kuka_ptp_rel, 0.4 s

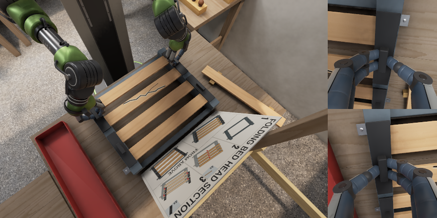R joints -20 -8 98 -36 -92 -86, 403 -162 87, -2 7 -100, -26 96 7, 8, tips 0 -11 144, 12 13 146, -12 13 146. L joints -10 -23 110 -33 -102 -67, 295 235 86, 2 -7 -100, -27 96 -7, 8, tips 0 14 145, 12 -11 146, -12 -11 146. Torso joints 770. Base. Camera 707 -34 724, -32 18 -93, 42 91 4

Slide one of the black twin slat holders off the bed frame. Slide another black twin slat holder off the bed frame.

R: PTP_REL {A1 -2.54, A2 9.07, A3 -6.67, A4 -0.03, A5 -3.50, A6 0.60}
R: GRIP(0.0)
L: PTP_REL {A1 0.95, A2 9.26, A3 -4.32, A4 -0.88, A5 -3.68, A6 -3.67}
L: GRIP(0.0)
